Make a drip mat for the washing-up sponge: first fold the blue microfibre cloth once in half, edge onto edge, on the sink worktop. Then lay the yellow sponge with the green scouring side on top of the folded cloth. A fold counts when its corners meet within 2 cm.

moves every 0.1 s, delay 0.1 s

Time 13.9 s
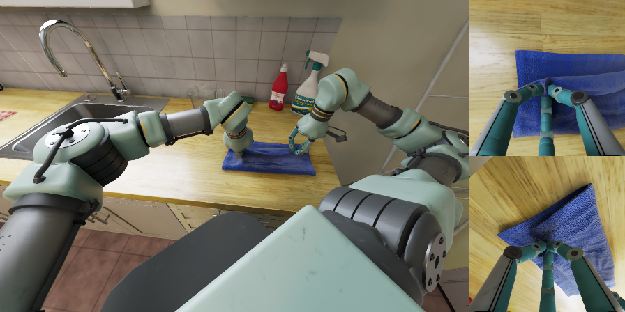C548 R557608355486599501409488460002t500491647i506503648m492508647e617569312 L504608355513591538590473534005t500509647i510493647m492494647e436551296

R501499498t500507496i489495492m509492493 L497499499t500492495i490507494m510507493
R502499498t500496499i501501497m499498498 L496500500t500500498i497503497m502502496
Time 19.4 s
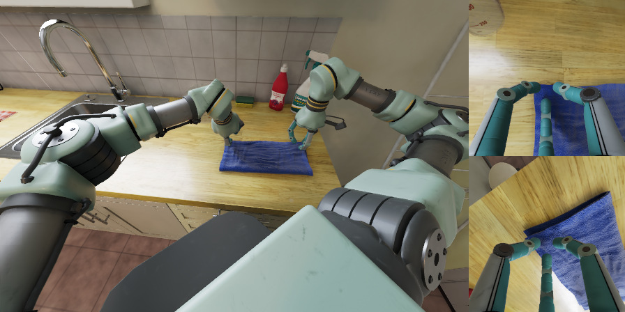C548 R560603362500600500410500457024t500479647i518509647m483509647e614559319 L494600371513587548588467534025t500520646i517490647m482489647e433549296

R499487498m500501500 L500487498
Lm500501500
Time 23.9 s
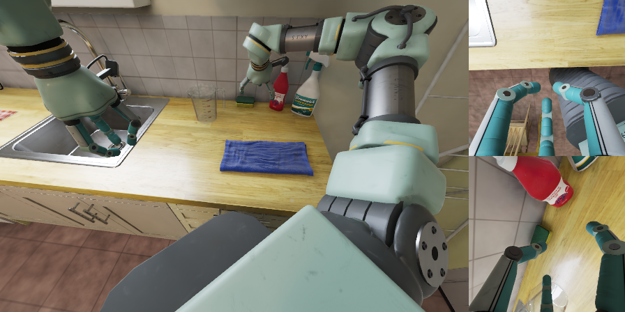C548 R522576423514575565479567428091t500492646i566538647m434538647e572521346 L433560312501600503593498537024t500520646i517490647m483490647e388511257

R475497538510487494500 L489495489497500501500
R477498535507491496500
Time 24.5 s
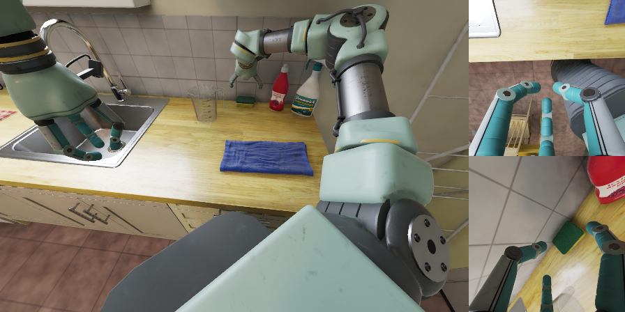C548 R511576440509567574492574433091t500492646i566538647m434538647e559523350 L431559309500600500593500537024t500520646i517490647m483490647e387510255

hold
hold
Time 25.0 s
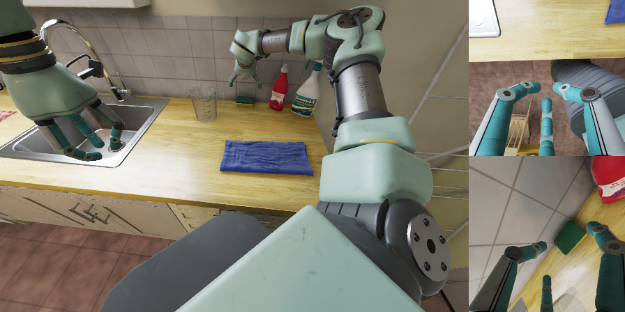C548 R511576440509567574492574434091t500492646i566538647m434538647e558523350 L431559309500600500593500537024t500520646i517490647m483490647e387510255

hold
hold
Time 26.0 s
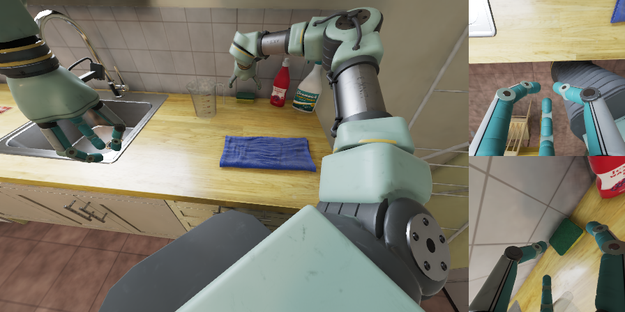C548 R511577440509567574492574434091t500492646i566538647m434538647e558524351 L431560310500600500593500537024t500520646i517490647m483490647e387512255

R500521498e496525501 L500522498e501524501
R500519498e496525501 L500520498e501523501
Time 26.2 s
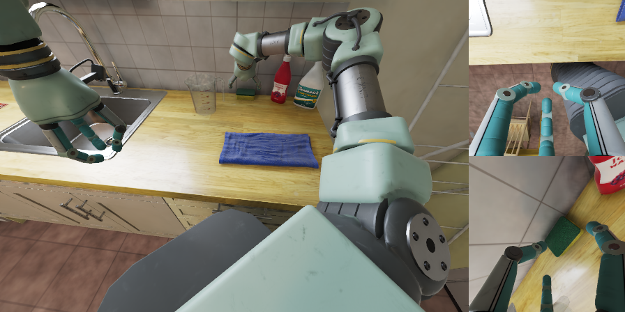C548 R511577440509567574492574434091t500492646i566538647m434538647e558524350 L431560310500600500593500537024t500520646i517490647m483490647e387512255

R500514498e496522501 L500515498e502520501
Re497514501
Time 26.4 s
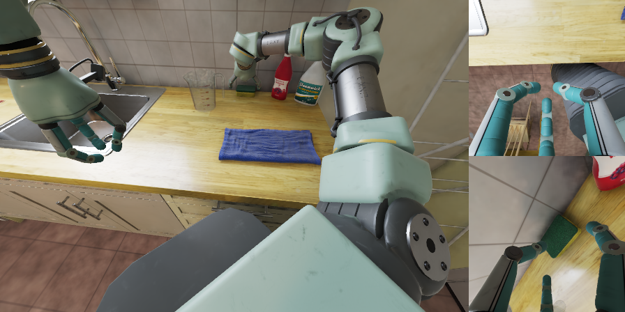C548 R511577440509567574492574434091t500492646i566538647m434538647e558524351 L431560310500600500593500537024t500520646i517490647m483490647e387512255

hold
hold
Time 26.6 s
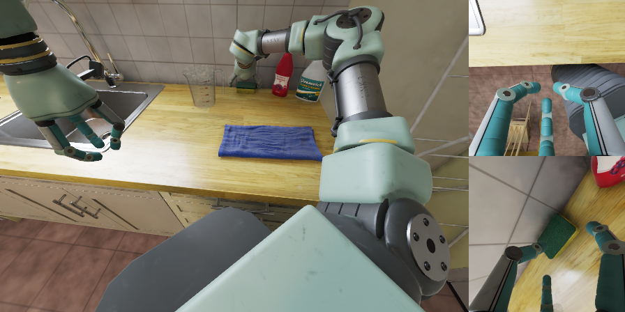C548 R511576440509567574492574434091t500492646i566538647m434538647e558523350 L431559309500600500593500537024t500520646i517490647m483490647e387511255

L500500498
hold
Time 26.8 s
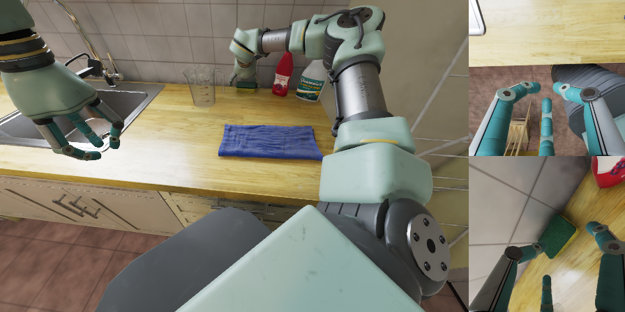C548 R511575440509567574492574434091t500492646i566538647m434538647e558523350 L431558309500600500593500537024t500520646i517490647m483490647e387511255

hold
R501502503
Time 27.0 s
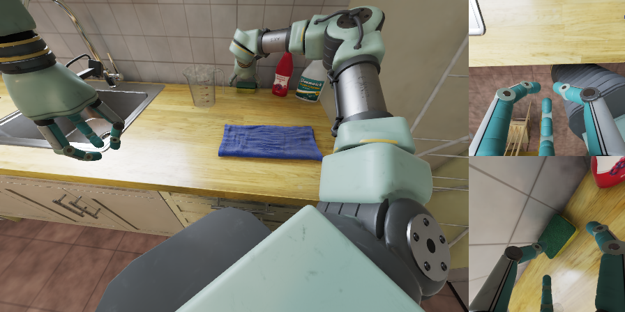C548 R511575440509567574492574434091t500492646i566538647m434538647e558523350 L431559310500600500593500537024t500520646i517490647m483490647e387511255

R502507509
R504511515500501500500
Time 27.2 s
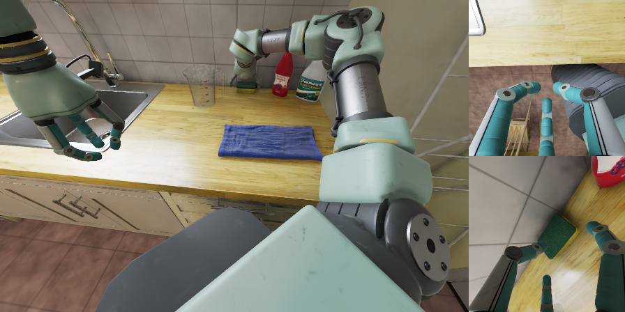C548 R511576441509567574492574434091t500492646i566538647m434538647e557524351 L431559310500600500593500537024t500520646i517490647m483490647e387511255

R504513518
R504513518
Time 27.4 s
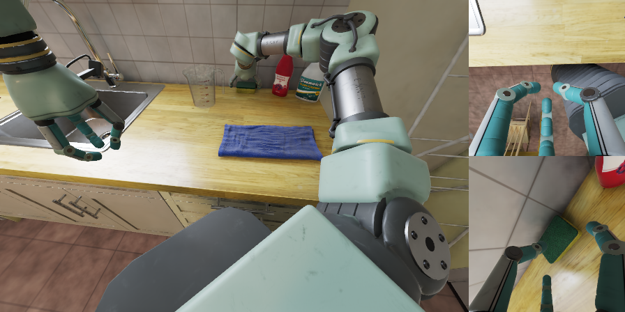C548 R512578444509567574492574434091t500492646i566538647m434538647e556526352 L431559310500600500593500537024t500520646i517490647m483490647e387511255

R503512515
R503510512
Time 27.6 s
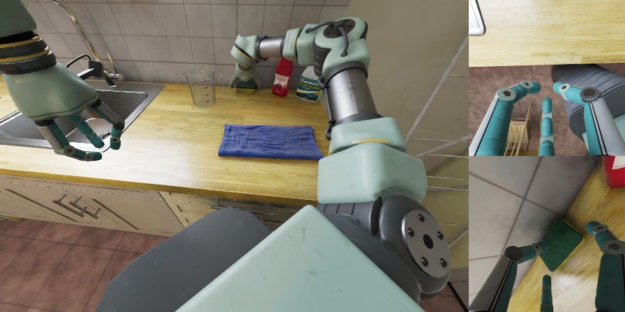C548 R512581448509567574492574433091t500492646i566538647m434538647e554528353 L431559310500600500593500537024t500520646i517490647m483490647e387511255

R501507509e486508504
R501504505e487503503
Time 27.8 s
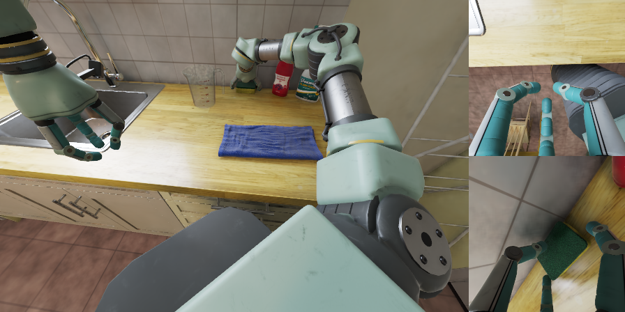C548 R513584451509567574492574433091t500492646i566538647m434538647e552531354 L431559309500600500593500537024t500520646i517490647m483490647e387511255

R500501501
hold
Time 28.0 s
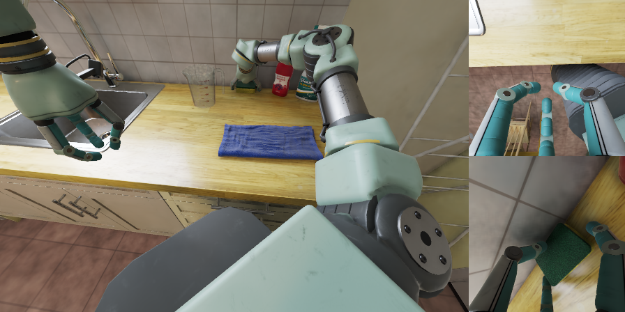C548 R513585452509567574492574434091t500492646i566538647m434538647e551530354 L431559309500600500593500537024t500520646i517490647m483490647e387511255

R500498498
hold
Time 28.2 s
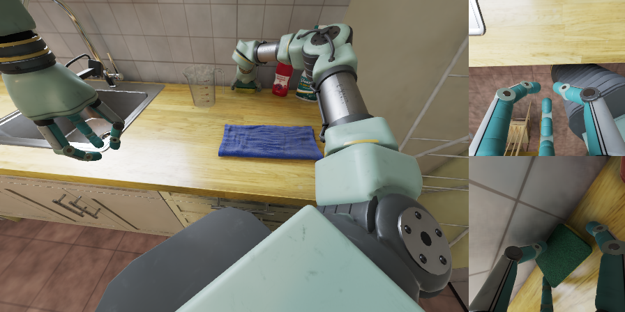C548 R513585452509567574492574434091t500492646i566538647m434538647e551530354 L431559309500600500593500537024t500520646i517490647m483490647e387511255

hold
Ri499499500m501499500
Ri494496502m506496502
Ri494496502
Ri494496502m506497502
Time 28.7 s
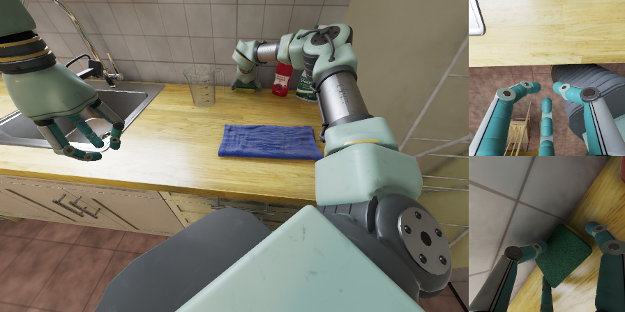C548 R513585452509567574492574434086t500492646i563536648m437536648e551530354 L431559309500600500593500537024t500520646i517490647m483490647e387511255

Ri495498501m505498501
Ri497498500
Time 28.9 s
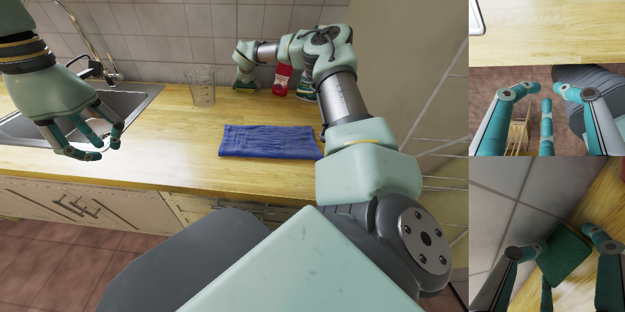C548 R513585452509567574492574434081t500492646i560534649m440534649e551530354 L431559309500600500593500537024t500520646i517490647m483490647e387511255

Ri497499500m503498500
Ri498499500
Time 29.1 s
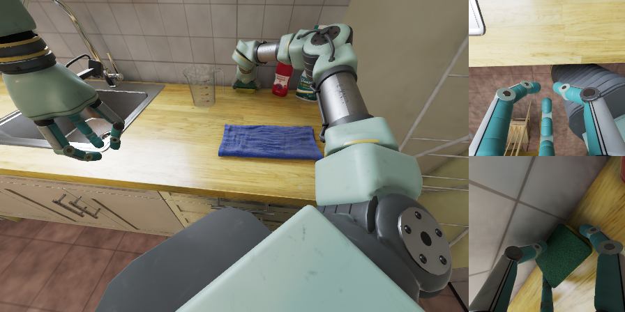C548 R513585452509567574492574434077t500492646i557533649m444533649e551530354 L431559309500600500593500537024t500520646i517490647m483490647e387511255

Ri498499500m502498500
Ri498499500m502499500
Ri498499500m502499500
Ri498499500m502499500
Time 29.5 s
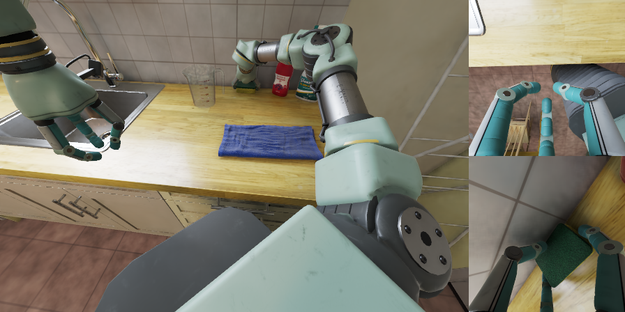C548 R513585452509567574492574434075t500492646i555532649m445532649e551530354 L431559309500600500593500537024t500520646i517490647m483490647e387511255

Ri498499500m502499500
Ri498499500m502499500
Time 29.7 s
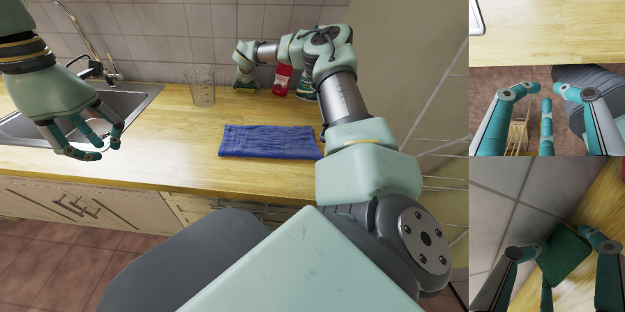C548 R513585452509567574492574434074t500492646i555532649m445531649e551530354 L431559309500600500593500537024t500520646i517490647m483490647e387511255

Ri498499500m502499500
Ri498499500m502499500
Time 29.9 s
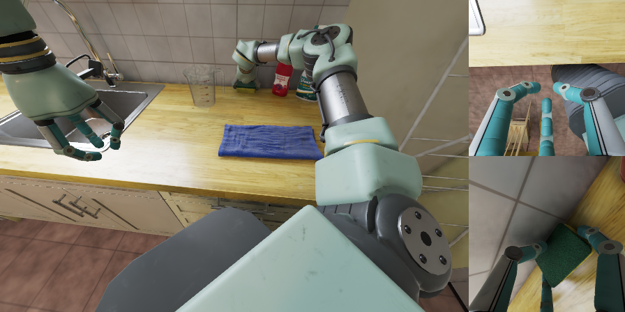C548 R513585452509567574492574434073t500492646i554531649m446531649e551530354 L431559309500600500593500537024t500520646i517490647m483490647e387511255

Ri498499500m503499500
Ri498499500
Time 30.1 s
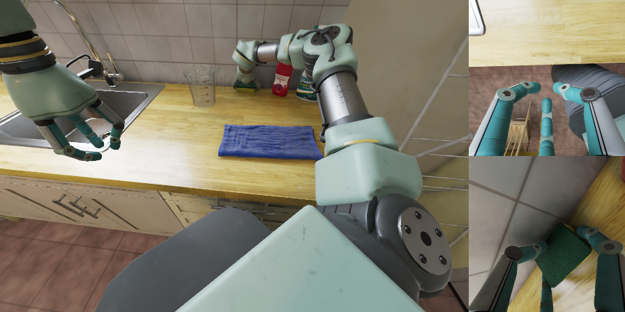C548 R513585452509567574492574434072t500492646i554531649m446530649e551530354 L431559309500600500593500537024t500520646i517490647m483490647e387511255

R500495497i498499500
R499490494
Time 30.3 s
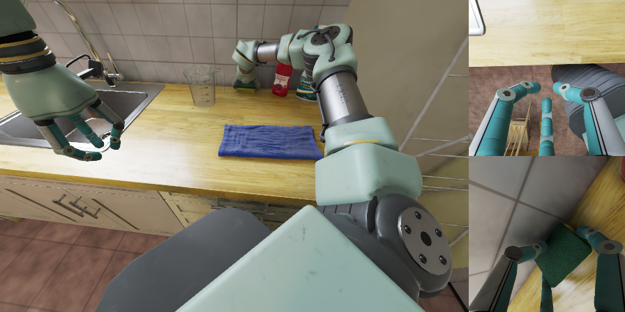C548 R513585452509567574492574434071t500492646i553530648m447530648e551530354 L431559309500600500593500537024t500520646i517490647m483490647e387511255

R499483489i498499500
R498477481i497499500
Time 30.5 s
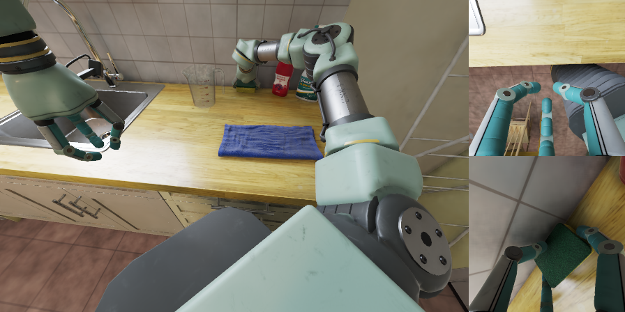C548 R513584452509567574492574434071t500492646i553530648m447530648e551529353 L431559309500600500593500537024t500520646i517490647m483490647e387511255

R498476476
R498480475
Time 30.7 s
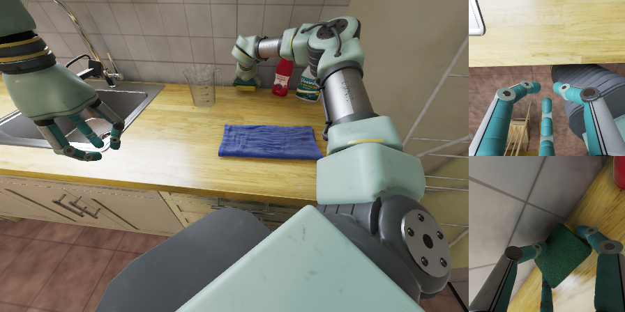C548 R513579448509567574492574434071t500492646i553530648m447530648e554524351 L431559309500600500593500537024t500520646i517490647m483490647e387511255

R499486481
R499493489
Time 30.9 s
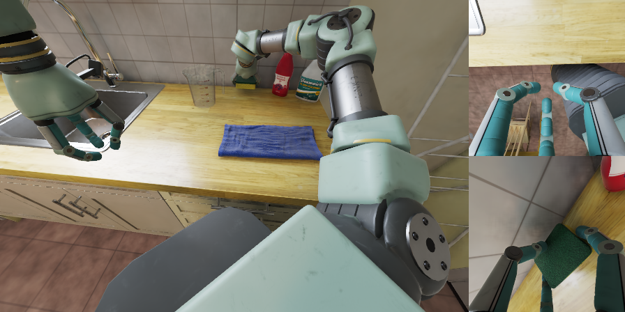C548 R512575444509567574492575434070t500492646i552530648m447530648e556521350 L431559309500600500593500537024t500520646i517490647m483490647e387511255

hold
hold
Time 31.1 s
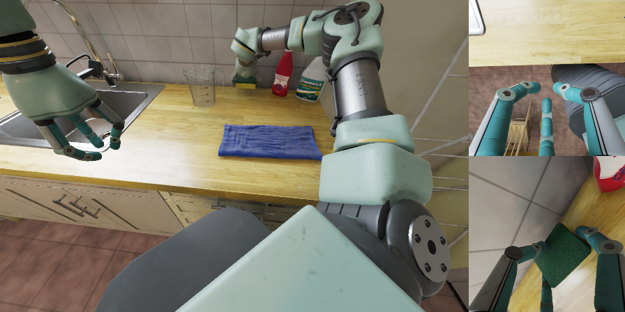C548 R512575442509567574492574434070t500492646i552530648m447530648e556521350 L431559310500600500593500537024t500520646i517490647m483490647e387511255

hold
hold
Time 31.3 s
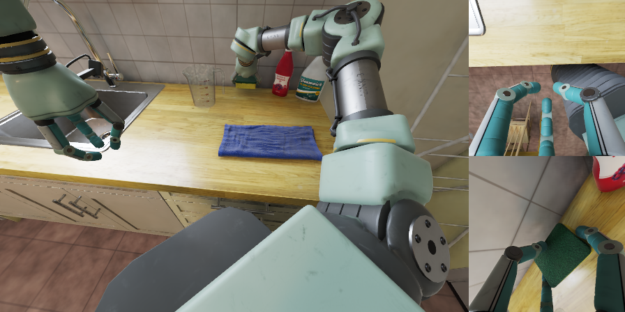C548 R512575442509567574492574434070t500492646i552530648m447530648e556521350 L431559310500600500593500537024t500520646i517490647m483490647e387511255

R500497497
R501497490
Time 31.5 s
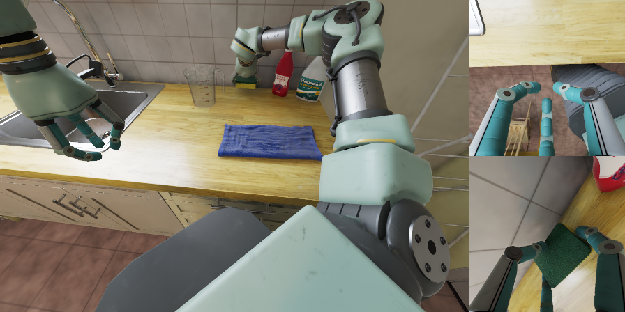C548 R512575442509567574492574434070t500492646i552530648m447530648e556521350 L431559309500600500593500537024t500520646i517490647m483490647e387511255

R504496481500501500500
R507495467500505500500
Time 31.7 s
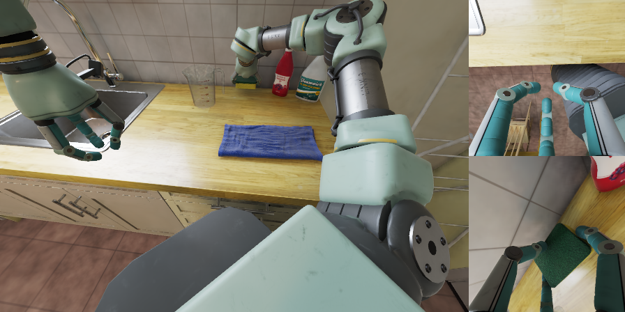C548 R513575439510567574492574434070t500492646i552530648m447530648e558520349 L431559309500600500593500537024t500520646i517490647m483490647e387511255

R509493455500510500500e511485491
R510492445500514500500e507481489
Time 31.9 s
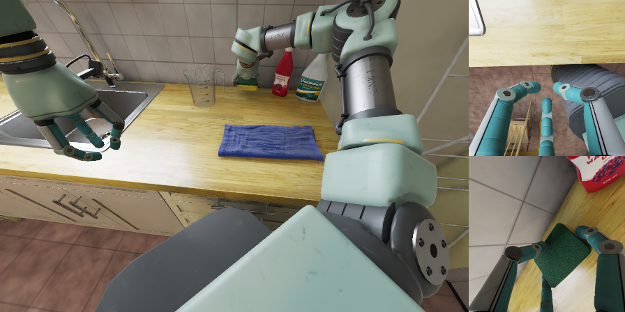C548 R514574432513567573488574434070t500492646i552530648m447530648e561517347 L431559309500600500593500537024t500520646i517490647m483490647e387511255

R510491441500516500500e503479488
R511492440500517499500e499478488
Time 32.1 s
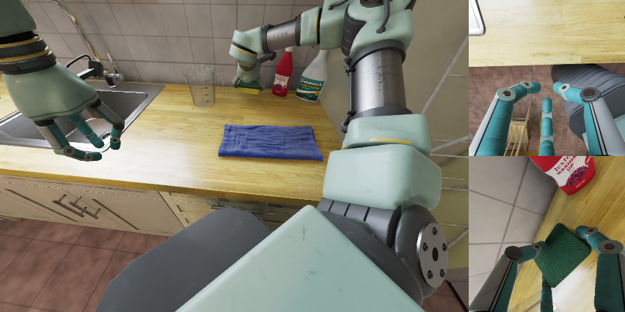C548 R516572421520567572481575436070t500492646i552530648m447530648e563512344 L431559309500600500593500537024t500520646i517490647m483490647e387511255

R511493440499517499500
R512494440499517500500
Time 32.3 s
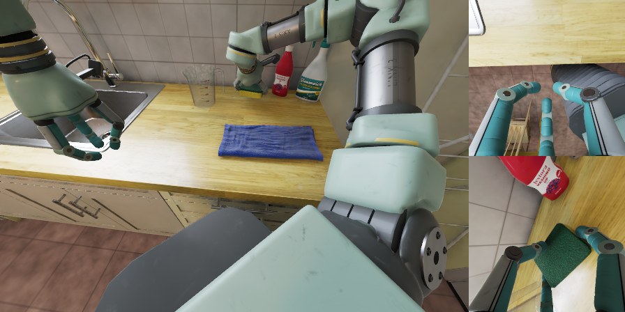C548 R518571413526566570477575438070t500492646i552530648m447530648e563510343 L431559310500600500593500537024t500520646i517490647m483490647e387511255

R512495440499517500500 L500499499
R512497440500517500500
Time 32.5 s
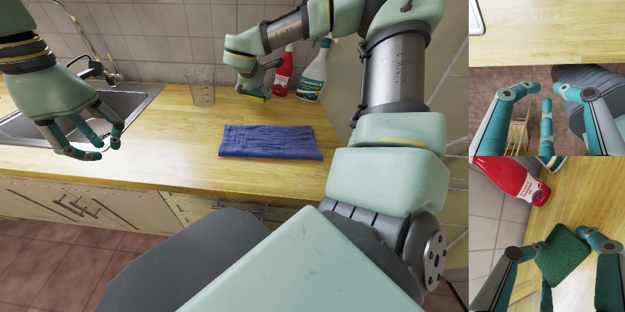C548 R521571399535567566468574441070t500492646i552530648m447530648e563504339 L431559310500600500593500537024t500520646i517490647m483490647e387511255

R511497441500517499500
R511498441499517499500
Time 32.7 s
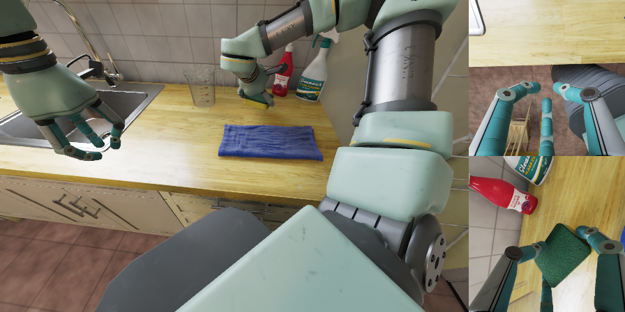C548 R524570388542566562462575445070t500492646i552530648m447530648e561501337 L431559310500600500593500537024t500520646i517490647m483490647e387511256

R511499442499517500500
R511500442499517500500e489494498
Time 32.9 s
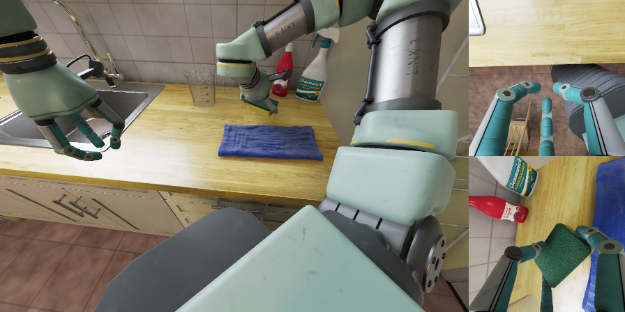C548 R526570377548567557457575449070t500492646i552530648m447530648e560498336 L431559310500600500593500537024t500520646i517490647m483490647e387511256

R510502444499516500500e492503504
R509509450499511499500e493509509
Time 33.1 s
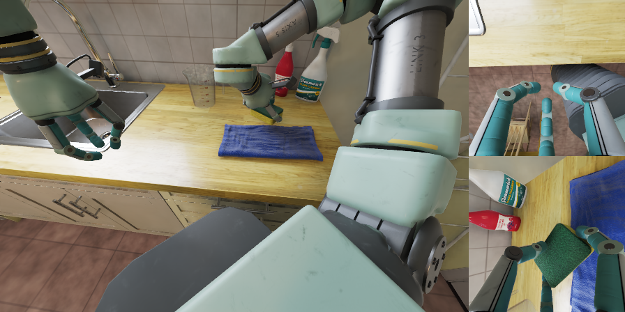C548 R528571367553567552452574454070t500492646i552530648m447530648e559497336 L431559310500600500593500537024t500520646i517490647m483490647e387511256

R508517459499506500500
R506522473
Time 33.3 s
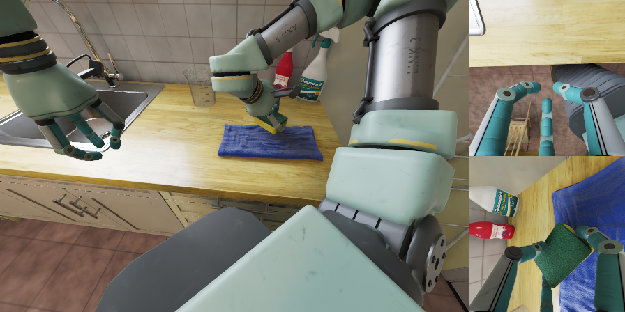C548 R530574359556567549450575456070t500492646i552530648m447530648e558499337 L431559310500600500593500537024t500520646i517490647m483490647e387511256

R503522484
R501519493500501500500
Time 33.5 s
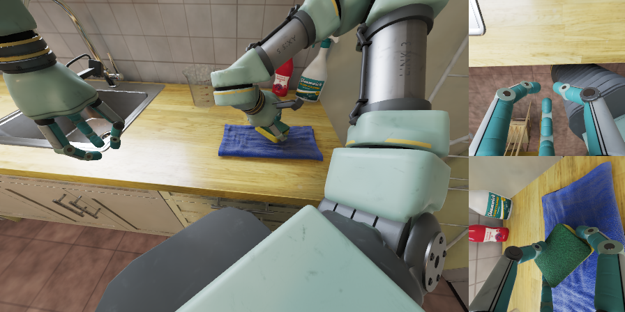C548 R531578356556567549449574456070t500492646i552530648m447530648e556502340 L431559310500600500593500537024t500520646i517490647m483490647e387511256

R500514497
R500507498
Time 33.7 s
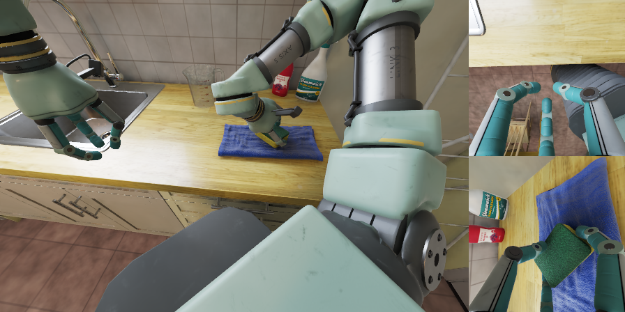C548 R531581355556567549449574457070t500492646i552530648m447530648e555504341 L431559310500600500593500537024t500520646i517490647m483490647e387511256

R500502498
hold
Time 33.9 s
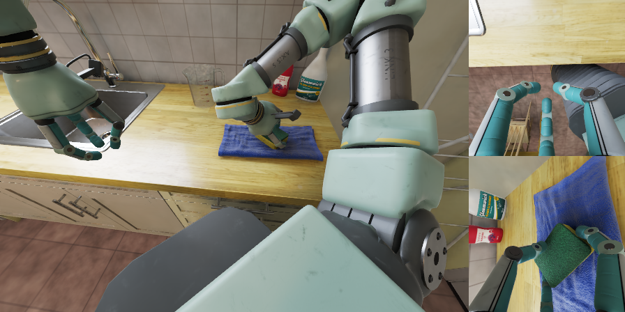C548 R531582355556567548449574457070t500492646i552530648m447530648e555505342 L431559310500600500593500537024t500520646i517490647m483490647e387511256

hold
hold
hold
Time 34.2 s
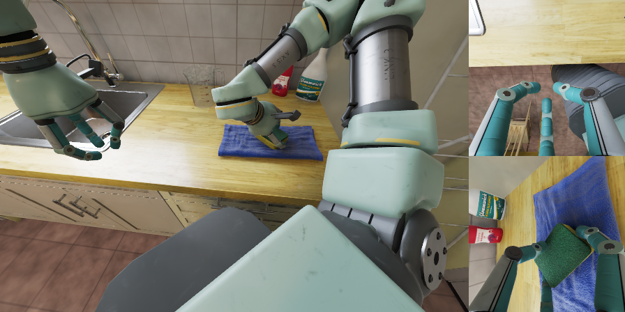C548 R531582355556567548449574456070t500492646i552530648m447530648e555505342 L431559310500600500593500537024t500520646i517490647m483490647e387511256

R500499500
hold
hold
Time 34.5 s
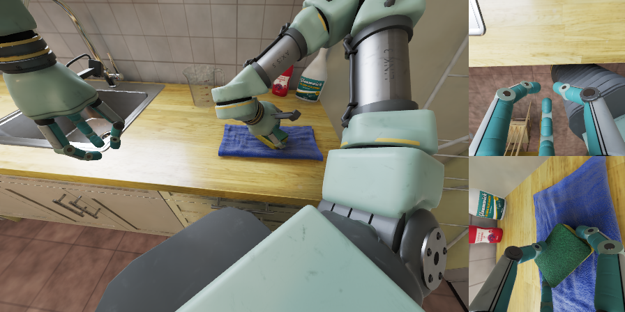C548 R531582355556567548449574456070t500492646i552530648m447530648e555505342 L431559310500600500593500537024t500520646i517490647m483490647e387511256

hold
Rt500497499i506504499m494504499
hold
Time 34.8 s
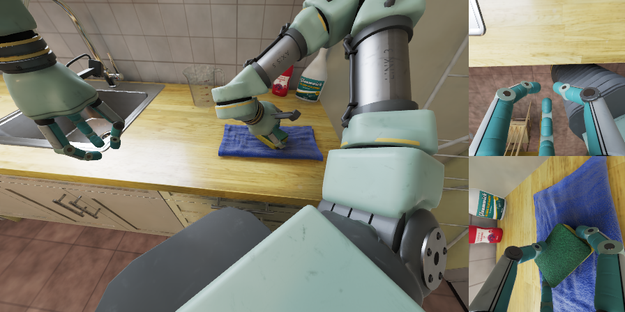C548 R531582355556567548449574456071t500491646i553530648m447530648e555505342 L431559310500600500593500537024t500520646i517490647m483490647e387511256

Rt500492503i506504499m494504499
Rt500492503i505503499m495503499
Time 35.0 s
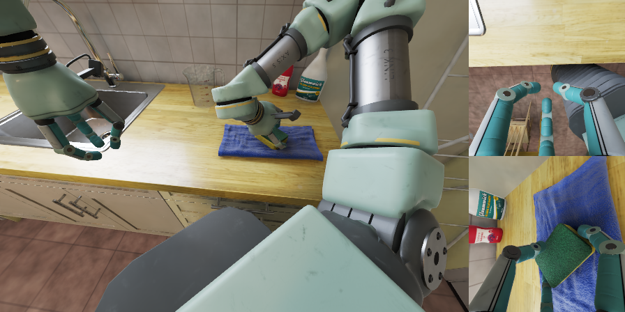C548 R531582355556567548449574456080t500489646i557533648m442533648e555505342 L431559310500600500593500537024t500520646i517490647m483490647e387511256

Rt500492503i504503499m495503499
Rt500492502i504502499m497502499
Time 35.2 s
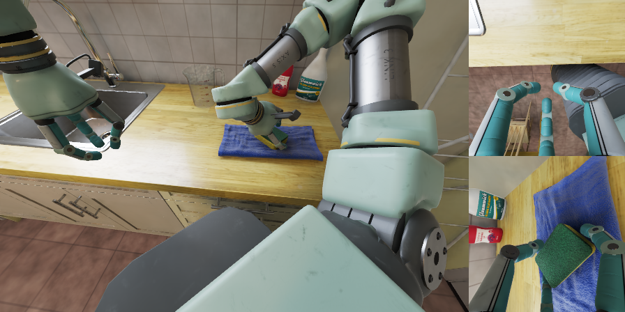C548 R531582355556567548449574456086t500484648i559534647m440534647e555505342 L431559310500600500593500537024t500520646i517490647m483490647e387511256

Rt500491502
Rt500491502
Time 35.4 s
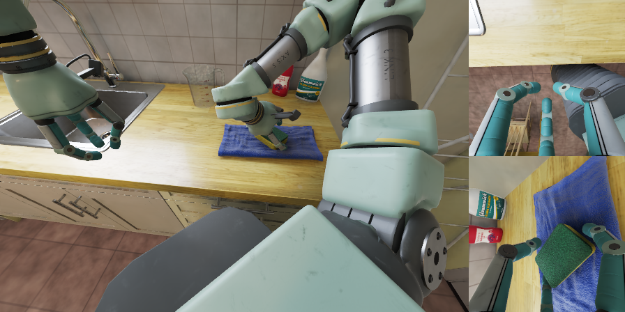C548 R531582355556567548449574456094t500478650i562536647m437536647e555505342 L431559310500600500593500537024t500520646i517490647m483490647e387511256

Rt500491502
Rt500491501
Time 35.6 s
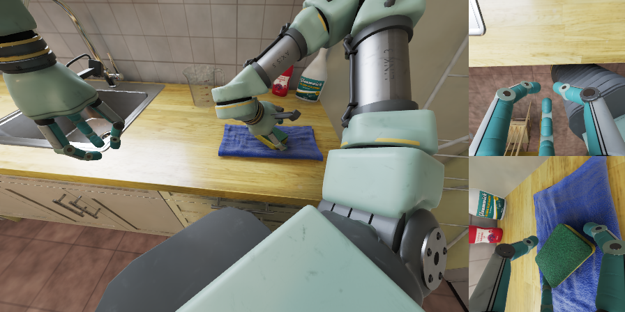C548 R531582355556567548449574456099t500472651i563536646m437536646e555505342 L431559310500600500593500537024t500520646i517490647m483490647e387511256

Rt500491501
Rt500491501
